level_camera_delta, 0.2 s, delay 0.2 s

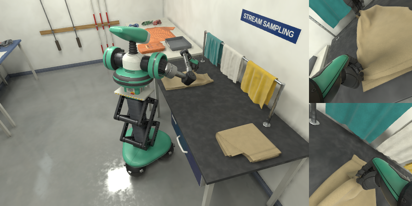R 328 935 1683, 0 100 0, 100 0 3, 0, tips 14 39 124, 22 52 126, 1 51 125, -13 47 122, -28 49 109. L 30 1011 1749, -1 100 1, -97 -1 -25, 1, tips 17 -46 117, 21 -61 122, 4 -64 123, -13 -69 122, -27 -71 109. Base. Camera 1830, -4 62 78, 100 7 0

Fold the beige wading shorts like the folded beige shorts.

R500500500t507540477i496475487m503489494r500499500l500500500 L496501500500500500511t498513506i500499502m500503502r500509500l500509500 B500500500
